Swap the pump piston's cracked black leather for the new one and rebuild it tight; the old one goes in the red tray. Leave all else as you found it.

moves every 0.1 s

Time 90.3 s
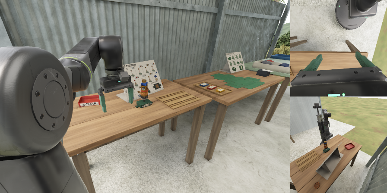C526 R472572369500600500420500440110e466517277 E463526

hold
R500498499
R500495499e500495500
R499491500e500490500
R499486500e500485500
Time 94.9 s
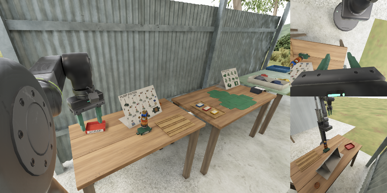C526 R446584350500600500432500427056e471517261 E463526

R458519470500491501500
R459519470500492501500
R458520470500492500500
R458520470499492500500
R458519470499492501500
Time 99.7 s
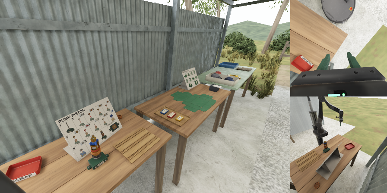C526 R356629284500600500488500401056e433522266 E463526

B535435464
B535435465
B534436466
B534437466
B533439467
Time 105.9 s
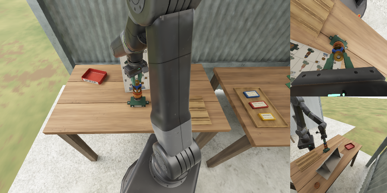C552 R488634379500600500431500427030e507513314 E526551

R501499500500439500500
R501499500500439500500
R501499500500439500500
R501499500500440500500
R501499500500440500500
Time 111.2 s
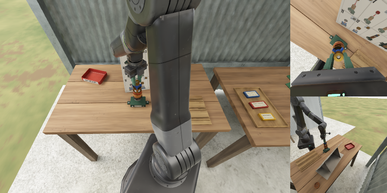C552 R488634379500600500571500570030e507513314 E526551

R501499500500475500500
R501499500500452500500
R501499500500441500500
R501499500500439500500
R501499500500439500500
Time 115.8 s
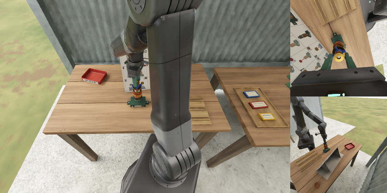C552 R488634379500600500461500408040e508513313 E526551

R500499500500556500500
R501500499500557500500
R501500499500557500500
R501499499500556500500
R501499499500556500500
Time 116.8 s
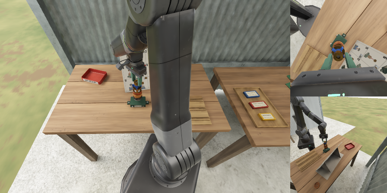C552 R488634379500600500439500580040e507513313 E526551

R501500499500557500500
R501500499500556500500
R501500499500556500500
R501499499500556500500
R501499499500557500500
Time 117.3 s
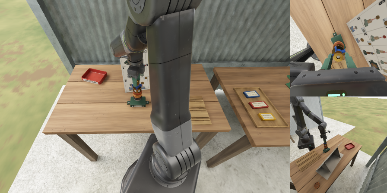C552 R488634379500600500538500592040e507513313 E526551

R501499499500553500460
R501500499500533500500
R501500499501512500500
hold
R501499500500500500500
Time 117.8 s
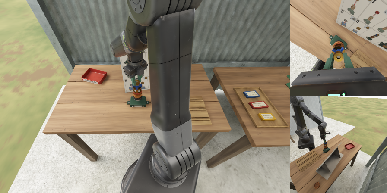C552 R488634379500600500571500570030e508513313 E526551

hold
R501499500500496500500
R501499500500475500500
R501499500500452500500
R501499500500441500500
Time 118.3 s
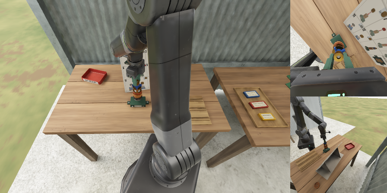C552 R488634379500600500533500594030e507513313 E526551

R501499500501439500500
R501499500501438500500
R501499500500438500500
R501499500500439500500
R501499500501439500500
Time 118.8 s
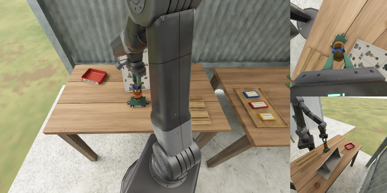C552 R488634379500600500429500570030e507513313 E526551

R501499500500439500500
R501499500500439500500
R501499500500439500500
R501499500500439500500
R501499500500439500500
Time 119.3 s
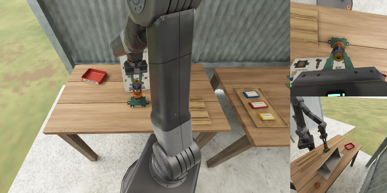C552 R488634379500600500406500466030e507513313 E526551

R501499500500439500500
R501499500500439500500
R501499500500439500500
R501499500500439501500
R501499500500439501500
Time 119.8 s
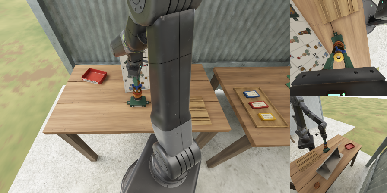C552 R488633379500600500490500400030e507513313 E526551

R501499500500439500500
R501499500500439500500
R501499500500439500500
R501499500500439500500
R501499500500439500500
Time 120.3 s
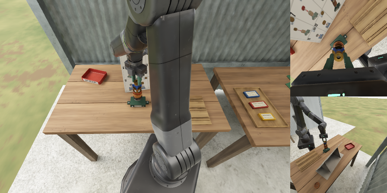C552 R488633379500600500585500448030e507513313 E526551

R501499500500439500500
R501499500500439500500
R501499500500444500510
R501499500500464500500
hold
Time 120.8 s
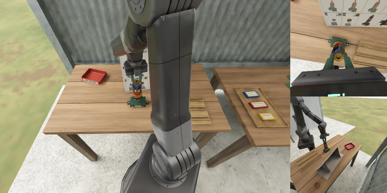C552 R488633379500600500595500533030e507513313 E526551

R501499500500498500500
hold
R501500499
hold
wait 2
R501499499500525500500
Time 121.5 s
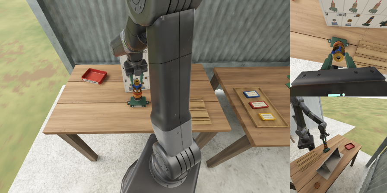C552 R488633379500600500594500533040e507513313 E526551

R501499499500550500500
R501499499500560500500
R501500499500560500500
R501500499500561500500
R501500499500561500500
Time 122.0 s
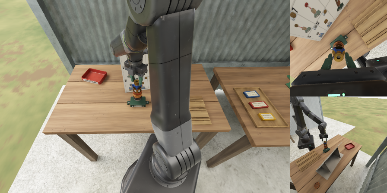C552 R488633379500600500577500436040e507513313 E526551

R501499499500561500500
R501499500500561500500
R501499500500561500500
R501500499500561500500
R501500499500561500500
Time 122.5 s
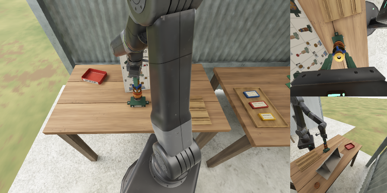C552 R488633379500600500476500403040e508513313 E526551

R500499499500560500500
R500499499500560500500
R501499499500561500500
R501500499500561500500
R501500499500561500500
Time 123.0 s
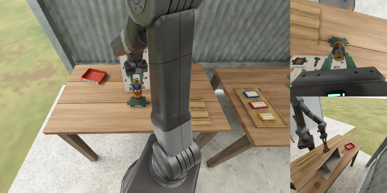C552 R488633379500600500402500480040e508513313 E526551

R501500499500561500500
R501499500500561500500
R501499500500561501500
R501499499500561501500
R501499499500560500500
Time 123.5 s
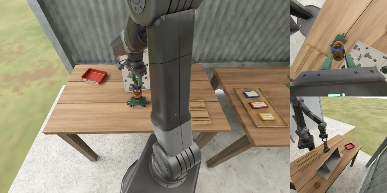C552 R488633379500600500440500580040e508513313 E526551

R501500499500560500500
R500500499500561500500
R501499499500561500500
R501499499500561500500
R501499499500557500460
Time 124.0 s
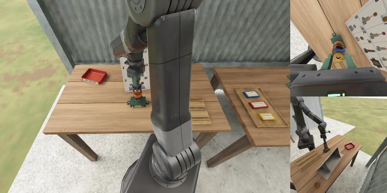C552 R488633379500600500545500589040e508513313 E526551

R501500499500536500500
hold
R501500500
R501500500501496500500
R501500500501475500500
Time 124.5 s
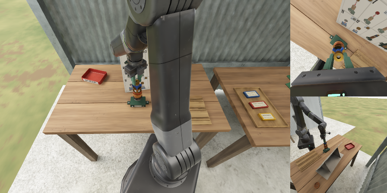C552 R488633379500600500570500572031e508513313 E526551

R501500500500452500500
R501500500500441499500
R501500500501440500500
R501500500500439500500
R501500500500439500500
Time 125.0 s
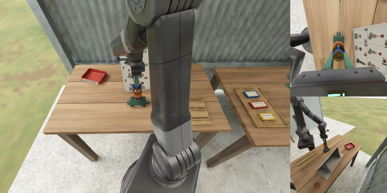C552 R488633379500600500477500597030e508513313 E526551

R501500500500439500500
R501500500500439500500
R501500500500439500500
R501500500500439500500
R501500500500439500500
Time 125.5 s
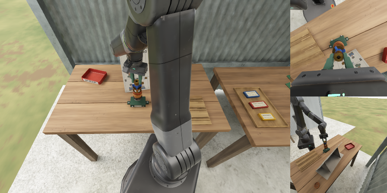C552 R488633379500600500402500521030e508513313 E526551

R501500500500439500500
R501500500500439500500
R501500500500439500500
R501500500500439500500
R501500500500439501500
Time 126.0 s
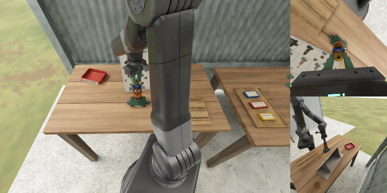C552 R488633379500600499439500421030e507513313 E526551

R501500500500439501500
R501500500501439500500
R501500500501439500500
R501500500500439500500
R502500500500439500500
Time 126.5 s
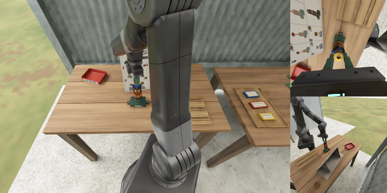C552 R488633379500600499545499411030e507513313 E526551

R502500500500439500500
R501500500500439500500
R501500500500439500500
R501500500500439500500
R501500500500443500510
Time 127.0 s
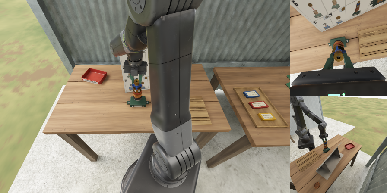C552 R488633379501600500600499502030e507513313 E526551

R501500500500464500500
hold
R501500500500498500500
hold
hold
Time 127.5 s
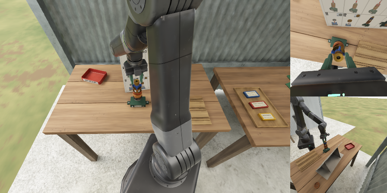C552 R488633379501600500594500534040e507513313 E526551

R501499499500524500500
R501499499500547500500
R501500499500556500500
R501500499500557500500
R501499499500558500500
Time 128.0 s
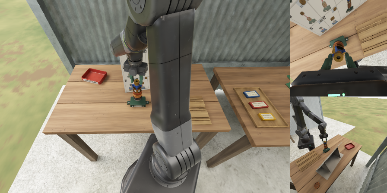C552 R488633379500600499592499460040e507513313 E526551

R501499500501557500500
R501499500501557500500
R500500499500557500500
R500500499500557500500
R501500499500557500500
